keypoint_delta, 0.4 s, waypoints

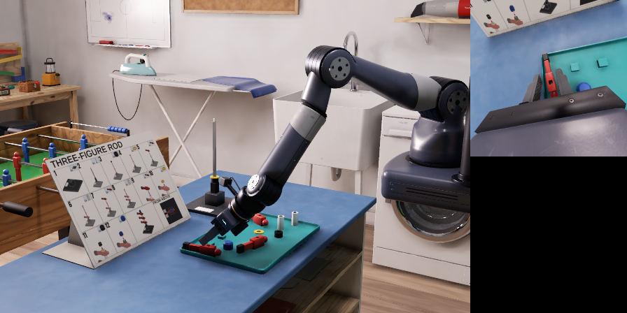R -71 613 1457, -65 71 29, 42 1 91, 32. Base. Camera 1407, 0 26 97, 100 0 0

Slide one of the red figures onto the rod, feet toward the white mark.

R500521500 B500500500
